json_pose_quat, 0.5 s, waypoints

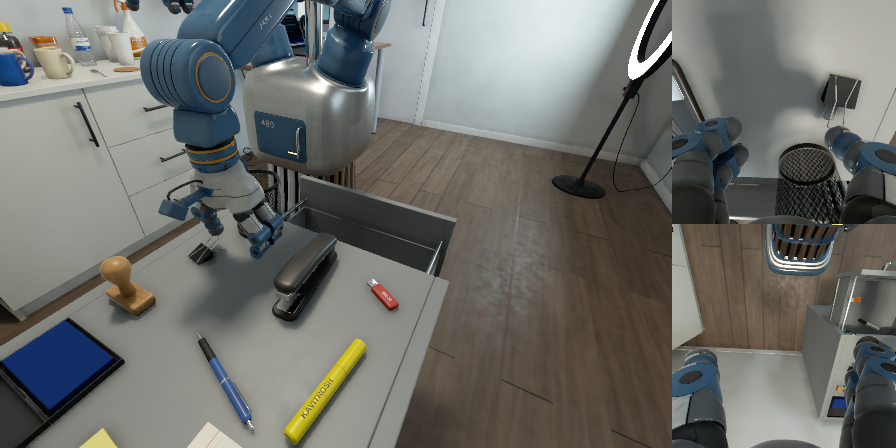R 410 -91 567, 0 0 -100, 0 100 0, 115, tips 0 -72 116, 15 70 117, -15 70 117. L 625 266 286, -7 4 -100, 5 -100 -5, 70, tips 0 48 115, 15 -45 117, -15 -45 117. Camera 879 565 569, -72 -38 -58, -48 88 3
{"right": {"position": [0.410, -0.091, 0.567], "rotation": [0.000, 0.000, -1.000, 0.000], "gripper": 0.115, "thumb": [0.000, -0.072, 0.116], "index": [0.015, 0.070, 0.117], "middle": [-0.015, 0.070, 0.117]}, "left": {"position": [0.625, 0.266, 0.286], "rotation": [0.022, -0.999, -0.025, 0.033], "gripper": 0.070, "thumb": [0.000, 0.048, 0.115], "index": [0.015, -0.045, 0.117], "middle": [-0.015, -0.045, 0.117]}}

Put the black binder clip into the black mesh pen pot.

{"right": {"position": [0.411, -0.091, 0.568]}, "left": {"position": [0.632, 0.248, 0.298], "rotation": [0.017, -0.998, 0.060, -0.018], "gripper": 0.045, "thumb": [0.000, 0.035, 0.108], "index": [0.015, -0.034, 0.111], "middle": [-0.015, -0.034, 0.111]}}
